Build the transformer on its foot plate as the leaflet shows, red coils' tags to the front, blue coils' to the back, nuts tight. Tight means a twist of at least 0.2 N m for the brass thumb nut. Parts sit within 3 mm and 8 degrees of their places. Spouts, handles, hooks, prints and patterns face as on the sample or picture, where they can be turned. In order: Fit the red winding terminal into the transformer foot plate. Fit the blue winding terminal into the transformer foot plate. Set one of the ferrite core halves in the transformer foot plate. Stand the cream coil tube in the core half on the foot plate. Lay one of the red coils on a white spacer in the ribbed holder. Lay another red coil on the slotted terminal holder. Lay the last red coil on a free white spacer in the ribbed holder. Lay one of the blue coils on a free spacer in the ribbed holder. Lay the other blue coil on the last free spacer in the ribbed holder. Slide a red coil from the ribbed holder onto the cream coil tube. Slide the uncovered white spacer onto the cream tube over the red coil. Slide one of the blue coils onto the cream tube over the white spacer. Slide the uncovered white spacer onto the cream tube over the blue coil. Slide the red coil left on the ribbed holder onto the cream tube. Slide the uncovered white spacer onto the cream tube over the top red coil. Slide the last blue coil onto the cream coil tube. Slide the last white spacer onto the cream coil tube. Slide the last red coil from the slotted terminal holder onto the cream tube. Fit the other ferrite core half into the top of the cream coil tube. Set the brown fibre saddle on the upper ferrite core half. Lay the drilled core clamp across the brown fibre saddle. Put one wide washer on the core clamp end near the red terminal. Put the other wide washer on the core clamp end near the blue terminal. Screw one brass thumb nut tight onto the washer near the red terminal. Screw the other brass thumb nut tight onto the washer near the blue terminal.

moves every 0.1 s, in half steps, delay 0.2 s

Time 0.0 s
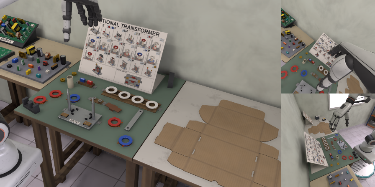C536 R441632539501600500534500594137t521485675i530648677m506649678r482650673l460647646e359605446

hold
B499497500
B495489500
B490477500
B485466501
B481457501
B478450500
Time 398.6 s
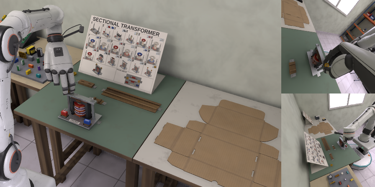C536 R431691520502600500514500401012t519549676i535582678m508584677r486561579l469559572e402607453

R500498496501520503500
R498498495501504503500
Rt510531488
Rt510529489i496487495m500486494
Rt505514496i498494498m500493497
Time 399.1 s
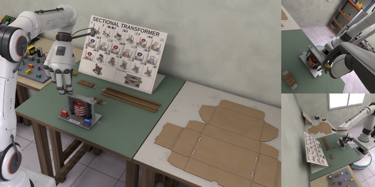C536 R431691520501600500492500400013t517549676i535581677m509585678r486561579l469559572e405608455

Rt499500500i500501500m499500500
Rt500499500m499501500
R499498497t500499500i500502500m500502500
Rt501499500i500502500m500502500
Rt501498500i500503500m500504500
Rt502492500i500511500m500508500r500497504l500499502
Rt503493500i500512500m501506500r500497509l501497508
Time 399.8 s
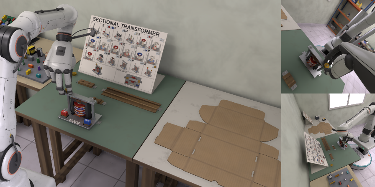C536 R431691520500600500492500400019t517546676i535584678m508587678r486561579l469559572e405608455

Rt503495500i499509500r500497509l501498506
Rt502499500i499502500r500499504l502497505
Ri499498500r500500503l501498504
Rr500500503
Rt501501500
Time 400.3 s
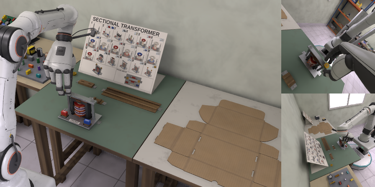C536 R431691520500600500492500400035t520539676i534595678m509593678r486557588l470555580e405608455

Rr500500503l500500502
Rt501500500r500500503l500501502
Rt501502500m500499500r500500502
R502498501t501507499i499497500m500496499r500501499l501501499
Rt500504500i500496500m500495500r500500501l501500501
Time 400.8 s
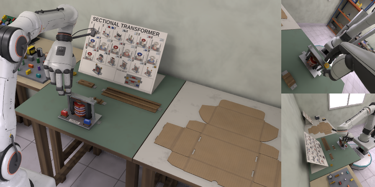C536 R431691520500600500492500400033t521539676i534593678m509593678r486557593l469555584e405608455

R500500500t500503500i500496500m500495500r500500501
Rt499502500i500496500m500496500l500500501
Rt500503500i500496500m500495500
Rt500503500i500496500m499500500
R501498498t500503500i500501500m500501500
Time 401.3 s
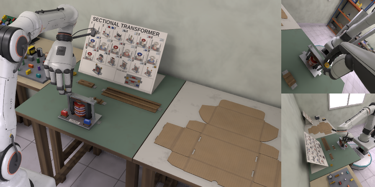C536 R431691520500600500492500400021t521545676i534588678m509587678r486557594l470555585e405608455

Rt500500501
Rt501513496i499492498m500491497r500500498l500501498
Rt502524492i498486496m499486495r500500496l501500496
Rt502525491i498486496m499486495r500500496l501501496
R501498498500510500500t503525490i497487495m499487494r500500496l501501496
R501498498500526500500t504529489i497486495m500485494r500500496l501501496
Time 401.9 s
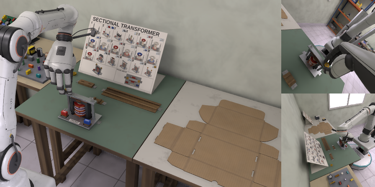C536 R431691520500600500492500400015t521549676i534585678m508585678r486557591l470556581e405608455

R501498498500536500500t505533486i497483494m499483492r500500496
R499498497500538500500t507537484i497482493m499481491r500501496l500501497
R499498497502538501500t508539483i497481493m499479490r500501496l500501497
R499496497502540501500i496482493r500501496l500501497
R499496497502540501500t509538483r499501496l500501497
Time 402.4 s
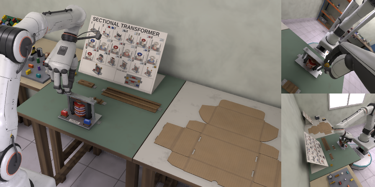C536 R431691520501600500463500407014t518550675i535584677m508586678r486558585l470558576e408609456

R499498497502538501500
R499498497502538501500t511539482m498478489r499502498l500501498
R498496499502538501500
R501496498502538501500
R501496496502538501500t513538483i496481493m499481491r500502499
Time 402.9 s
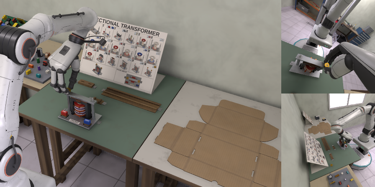C536 R431691520500600500432500427013t517550675i534584677m509584677r486559580l469559572e411609455

R499496497502528501500
R499496497502512501500
hold
hold
Rt510527490i496487495m499485493
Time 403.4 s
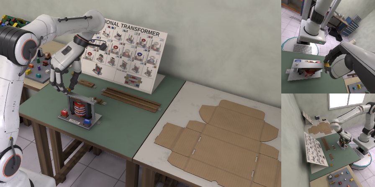C536 R431691520500600500419500442012t517551675i535583677m509585677r486561580l469559572e412608452

Rt503508498i499496499m500496498
Rt500499500i500501500m500501500
Rt500499500i500502500m500501500
R498498499t501499500i500502500m500501500
Rt501499500i500502500m500502500
Rt502493500i500506500m500506500r500499502l500499502
Rt503490500i499509500m500507500r500496505l500498505
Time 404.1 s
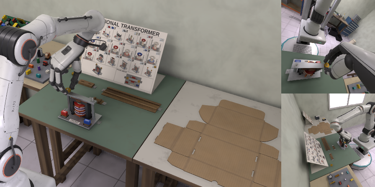C536 R431691520500600500419500442017t516548675i536586678m508587678r486561580l469559572e412608452

Rt504492501i498508500m500504500r500497509
Rt503497501i498503500r500499506l501498508
Rr500500504l501499505
Rr500500503l500500504
Rr500500503l501500502
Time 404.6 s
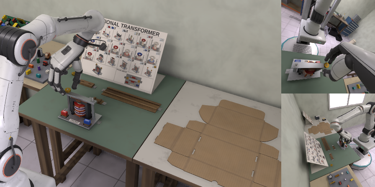C536 R431691520500600500419500442034t521539676i534595678m508593678r486558588l469556580e412608452

Rm501501500r500500503l501500502
Rr500500503l501500502
Rt500501500i500499500m500499500r500499503l500499502
R501496498t501503499i500500501r500499501
R501494498500496500500t501510498i500497500m499495499r500500497l501500498
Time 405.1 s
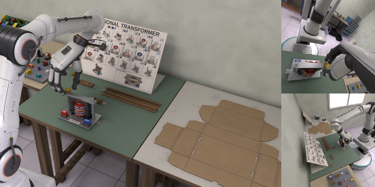C536 R431691520500600500419500442033t521540676i533594677m509594678r486557593l470556584e412608452

R501496498500480500500t500501500i500501500m500499500r500500501l501500500
R499498497500460500500t501506499i500497499m500497499r500500499l501500498
R498500499500442500500t500494502i500500501m500502501r500500502l500500502
R498500499500432500500t500496501
R498500499499428497500i500501500
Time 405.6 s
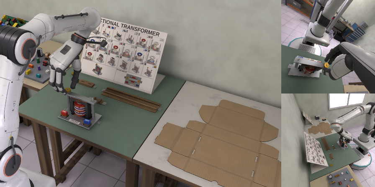C536 R431690520499600501438500421024t522546675i533592678m509590677r486557592l470555583e411609455

R499500497499432497500
R499502497498450499500
R501502496498470499500
R501502496498486499500
hold
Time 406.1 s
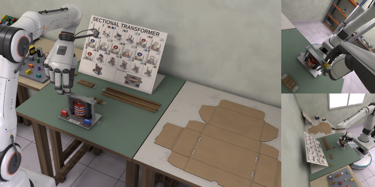C536 R431690520500600501486500401031t521541677i533593678m508592678r486557594l470556585e406608455

hold
Rt500504500i500498500m500496500
Rt500505500i500496500m500495500
Rt500505500m500495500
Rt500504500i500496500m500495500
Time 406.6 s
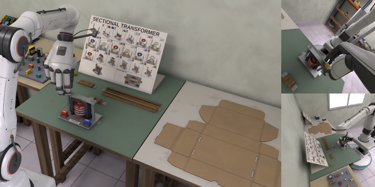C536 R431691520500600500488500401025t522544677i533591678m508589678r486557594l470556585e405608455

Rt500504500i500496500m500495500
Rt500499500i500496500m500499499
Ri500496500
Ri500496500
Rt500509498i499497499m500495499l500500499
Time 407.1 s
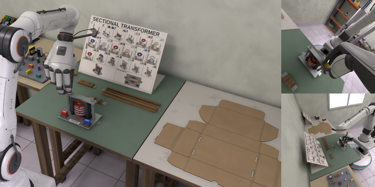C536 R431691520500600500488500401020t522545677i534585678m508586678r486557594l470556585e405608455

Rt502526492i498490496m500488495r500500496l500500497
Rt504538485i497484493m499482492l501501496
Rt503530489i498487495m499486493r500500496
R499498497501504498500t504531488i498487495m499485493r500500496l501501496
R500498496501518498500t505534486i497485494m500483492r500500496
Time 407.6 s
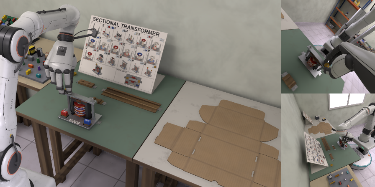C536 R431691520500600500488500401014t521549676i533583677m508585677r486557590l470556581e405608456

R501496496500532500500t505538483i497483493m500481491r500501496l501501497
R501498496501538503500t506540482i496482493m499480490r500501496l500501497
R500498496502538501500i496483493m499479490r500501496l500501497
R499496497500538500500t509540483r499501496l500501497
R499496497500540500500
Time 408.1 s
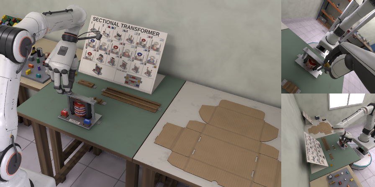C536 R431691520501600500462500407013t517549676i534581677m508585677r486558584l470558576e408609456

R499496497502540501500t511540482m499478489r499501497l500501497
R497496497502540501500
R496496499501540503500t514540482i497485494m498476488r500502498
R496496500502540501500
R495496502502540501500t507538483m499474487r500502499
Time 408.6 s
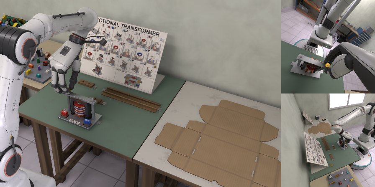C536 R432691519500600499432500427011t521551675i533579676m508588678r486559580l469559572e411609454

R492498503502536501500
R492498503502524501500i497489495m500472486
hold
hold
Rt506528490i498492497m497479491
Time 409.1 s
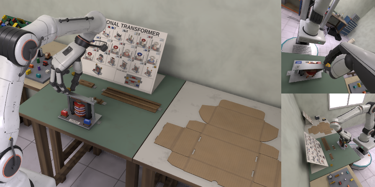C536 R432691519500600499417499445012t520551675i533578676m511590678r486561579l469559572e413608452

Rt502508498i499498499m498494498
Rt500499500i500501500m499500500
Ri500501500m500501500
Rt500499500i500501500m500502500
R497498501t500499499i500501499m500503499
Rt500493500i499506500m500506500r500499502l500499502
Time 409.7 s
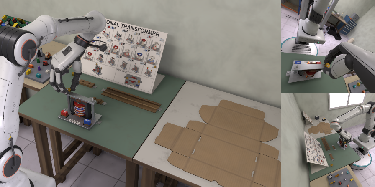C536 R432691520500600500416500445018t521548676i534582677m511591679r486561579l469559572e412608451

Rt500491500i500510501m499504500r500498506l500498505
Rt501493501i499511501m499500500r500497510
Rl501498507
Ri500502501m499498500r500499504l501500505
Rm499499500r500500503l500501504
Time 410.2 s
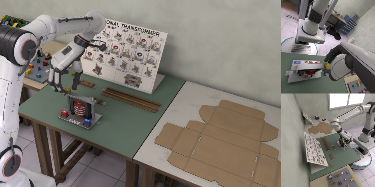C536 R431691520500600500416500445034t521539676i534593677m510595678r486558587l469557577e412608451

Rr500500503l500500502
Rr500500503l500500502
Rr500500503
Ri500499499m500499499l501499502
R501496498t500504499i499497499m500497499r500500501
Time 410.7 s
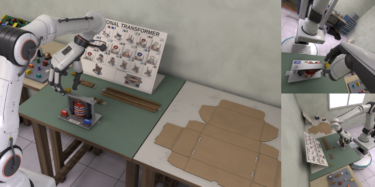C536 R431691520500600500416500445034t521539676i534594678m509594678r486557593l469557583e412608451

R501494498502496501500t500502500i500499500m500499500
R499496497502478501500t500505499i499498500m500498499r500500499
R498498499500456500500t501510498i499495499m500495498r500500496l501500497
R498500499499438497500t500499500i500501500m500501500r500500501l500499500
R500500500499428497500t500496501
R498500499498424499500i501503501
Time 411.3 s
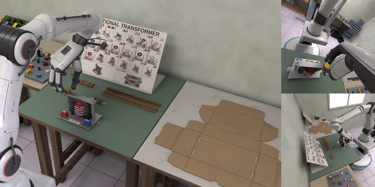C536 R431690520500600501431500428021t522547675i533589677m509589676r486557591l470556583e411608454

R498500499498428499500
R498502499498448499500
R500502500498470499500
R501502498500486500500
hold
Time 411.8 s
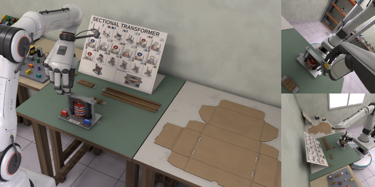C536 R431690520500600500484500401031t521541676i534592678m509593678r486557594l469555584e406608455

hold
R501498498t500503500i500496500m500497500
Rt500505500i500495500m500496500
Ri500495500m500496500
Rt500504500i500494500m500496500
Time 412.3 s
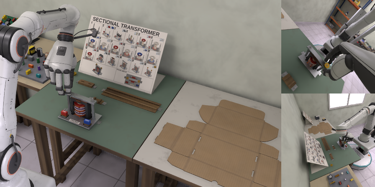C536 R431691520500600500488500401028t522542676i534590678m509591678r486557594l469555584e405608455

Rt500503500i500499500m500496500
Rt500503500m500495500
Rt499500500i500498500m500499500
Rt501512496i499491498m500494497r500500497l501501498
Rt502524492i498486496m499489495r500500496l501501496
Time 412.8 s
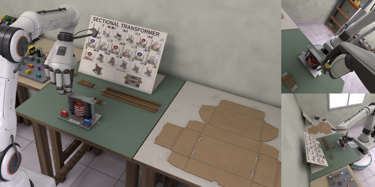C536 R431691520500600500487500401019t522546677i534586678m509587678r486557594l469555584e405608455

Rt503530489i497485494m499485493r500500496
R501498498501502498500t503528490m499487494r500500496l501501496
R501498498501516498500t503528490i497486495m499486494r500500496l501501497
R501498498500532500500r500500496l501501497
R501498496499538502500m500486494r500501496l500501497
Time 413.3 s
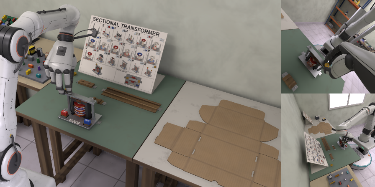C536 R431691520501600501483501402013t521549676i534582677m508585677r486557588l470557579e406608455

R500498496500538500500r500501496l500501497
R499498497500538500500t507528489r499501496l500501497
R499498497502538501500t509533487i497485494m499483492r499501496l500501497
R499498497502538501500t511536485i496484494m499480491
R499496497502538501500t514540482i496482492m499477489r500502498l500501498
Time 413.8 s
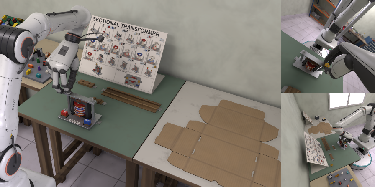C536 R432691520501600500449500414013t515550675i534580677m509587678r486558582l470558574e409609456

R498496499502540501500i496483493
R498498499502540501500t516540483m498477489r500502499
R499496497502540501500m497476488r499502499
R496496499502536501500t518539482m497475488
R496496500502522501500
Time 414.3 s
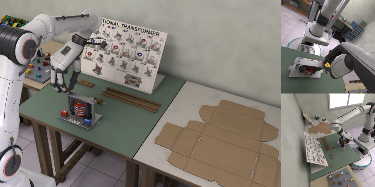C536 R432691520501600499422500437012t513550675i535578677m510588678r486560580l469559572e412608453

Rt520540482
Rt510538483i495486494m497474487
hold
Rt504527490i497490496m498481492
Rt493499500i500498499m501495498
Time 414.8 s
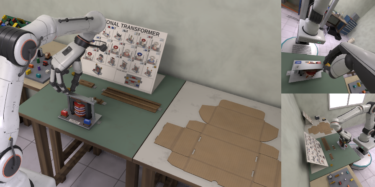C536 R432691519500600499417500445000t534561672i533577676m509587678r485561580l469559572e412607451

Rt491490503i501501500m501502501
Rt491490502i501502500m501502500
R496498505t492491502i501502500m501502500
Rt495494501i500502500m501502500
Rt496493501i500508500m500505500r500499502l500499502
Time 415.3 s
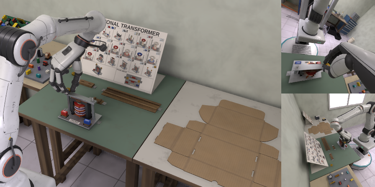C536 R432691519500600500416500445015t527550675i535580677m510591678r485561580l469559572e412607451

Rt496490501i500512500m499506500r501496505l501498505
Rt496491501i499513500m499503499r500497509l501496506
Rt498496501i498507501m499499500r500500506l501498507
Ri498501501m499498500r500500504
Rr500500503l500501504
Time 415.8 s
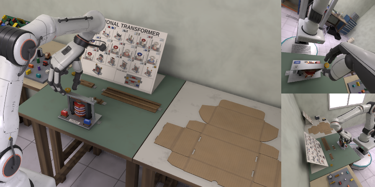C536 R431691520500600500416500445036t522539677i535595677m510595678r486558588l469556579e412607451

Rr500500503l501500502
Rt499500500r500500503l501500502
Rr500500503l501500502
Rt499501500i500499500m500499500l500499502
R501496498r500499502
R501496498500496500500
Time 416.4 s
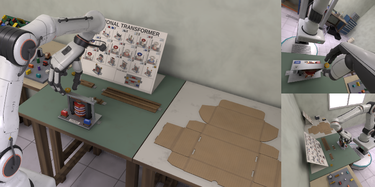C536 R431691520500600500416500445033t521539677i533593678m509594678r486558593l470556584e412607451

R501496498500478500500l501500500
R498498499500458500500
R498498499500438500500
R500500500500426500500
R498500499498424499500
